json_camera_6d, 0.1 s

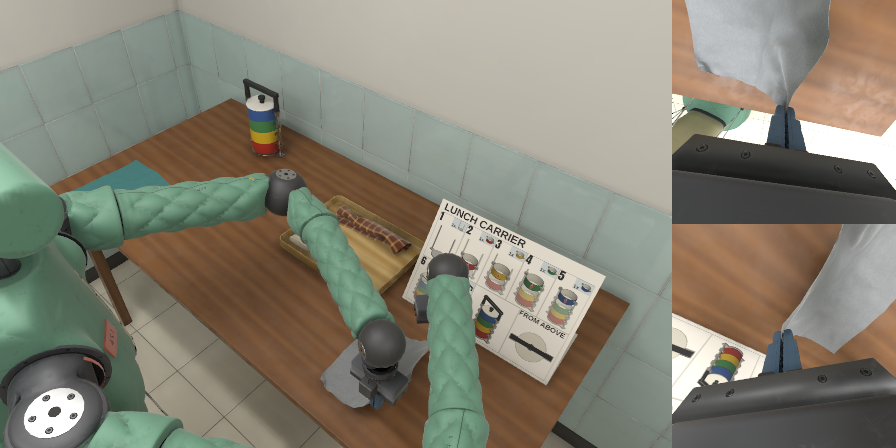R 233 257 1242, 1 74 68, -100 5 -4, 2. L 86 372 1117, 0 74 68, 75 45 -49, 2. Base. Camera 1931, -1 -74 -68
{"right": {"position": [0.233, 0.257, 1.242], "rotation": [0.059, 0.674, -0.736, -0.998, 0.046, -0.038], "gripper": 0.002}, "left": {"position": [0.086, 0.372, 1.117], "rotation": [0.663, -0.509, 0.549, 0.749, 0.446, -0.490], "gripper": 0.002}, "base": [0.000, 0.000, 0.000]}

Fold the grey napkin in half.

{"right": {"position": [0.250, 0.271, 1.235], "rotation": [0.033, 0.676, -0.736, -0.999, 0.027, -0.020], "gripper": 0.004}, "left": {"position": [0.102, 0.386, 1.111], "rotation": [0.663, -0.511, 0.548, 0.749, 0.442, -0.494], "gripper": 0.004}, "base": [0.000, 0.000, -0.001]}
